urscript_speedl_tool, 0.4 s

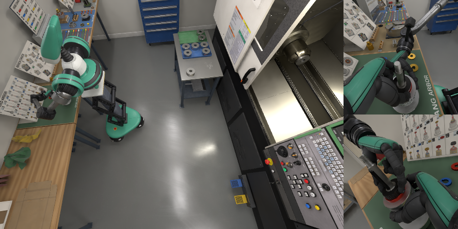R -1193 1285 808, 42 37 -83, -89 0 -45, 70, tips 15 6 124, 21 90 126, 4 91 125, -12 91 122, -27 88 110. L -1195 1238 813, 46 87 18, 38 -1 -92, 28, tips 17 -17 124, 15 -76 125, 7 -44 64, -10 -42 57, -22 -41 52. Base. Camera 1361, -2 90 43, 100 2 0

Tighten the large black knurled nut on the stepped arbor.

speedl(in_tool([0.000, 0.000, 0.000, 0.00, 0.00, 0.00]), a=5) # right
rq_move(110) # right
set_thumb([0.000, 0.000, 0.000]) # right
set_index([0.000, 0.000, 0.000]) # right
set_middle([0.000, 0.000, 0.000]) # right
set_ring([0.000, 0.000, 0.000]) # right
set_little([0.000, 0.000, 0.000]) # right
speedl(in_tool([0.004, -0.001, 0.001, -0.79, 0.00, 1.41]), a=5) # left
rq_move(220) # left
set_thumb([0.000, 0.000, 0.000]) # left
set_index([0.000, 0.000, 0.000]) # left
set_middle([0.000, 0.000, 0.000]) # left
set_ring([0.000, 0.000, 0.000]) # left
set_little([-0.001, -0.002, -0.002]) # left
set_base([0.000, 0.000, 0.000])
